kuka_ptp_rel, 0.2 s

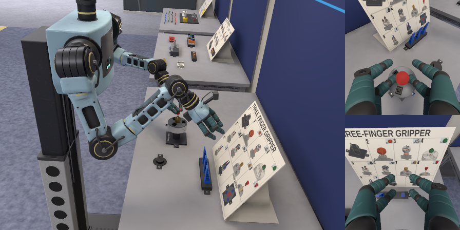R joints 8 2 -17 125 -8 -90 106, 519 -151 261, 69 0 -73, 0 -100 0, 28, tips 19 -22 131, 19 22 131, -19 22 131, -19 -22 131. L joints -21 48 -11 133 45 -47 79, 398 153 172, 52 -52 -68, -71 -71 0, 38, tips 18 27 131, 19 -28 131, -19 -17 131, -19 17 130. Torso joints 872. Base. Camera 341 -1059 837, 2 87 -50, 100 1 6

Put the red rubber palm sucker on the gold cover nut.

R: GRIP(27.8)
L: PTP_REL {A1 0.03, A2 -0.09, A3 -0.17, A4 -0.26, A5 -0.05, A6 0.20, A7 -0.17}
L: GRIP(38.1)
